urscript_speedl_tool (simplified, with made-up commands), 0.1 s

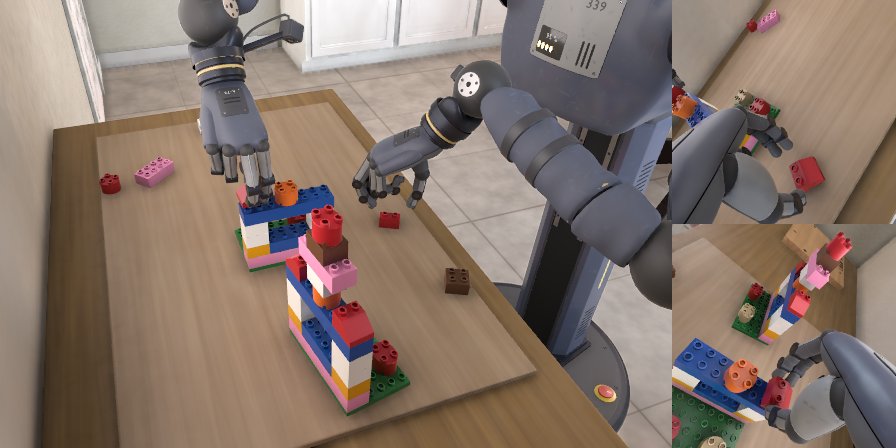R -104 433 632, 0 100 0, 35 0 -94, 25, tips 15 26 124, 24 66 125, 6 67 125, -10 42 56, -22 42 51. L 92 516 725, 0 100 0, 99 0 -13, 44, tips 15 -17 124, 23 -76 125, 6 -76 125, -10 -40 66, -21 -39 59. Base. Camera 576, 1 62 79, 100 -1 0

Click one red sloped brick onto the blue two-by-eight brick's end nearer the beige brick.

right: speedl(in_tool([0.002, 0.003, 0.004, 0.00, 0.00, 0.00]), a=5)
right: rq_move(227)
right: set_thumb([0.000, 0.000, 0.000])
right: set_index([0.000, 0.000, 0.000])
right: set_middle([0.000, 0.000, 0.000])
right: set_ring([0.000, 0.000, 0.000])
right: set_little([0.000, 0.000, 0.000])
left: speedl(in_tool([0.000, 0.000, 0.000, 0.00, 0.00, 0.00]), a=5)
left: rq_move(139)
left: set_thumb([0.000, 0.000, 0.000])
left: set_index([0.000, 0.000, 0.000])
left: set_middle([0.000, 0.000, 0.000])
left: set_ring([0.000, 0.000, 0.000])
left: set_little([0.000, 0.000, 0.000])
set_base([0.000, 0.000, 0.00])
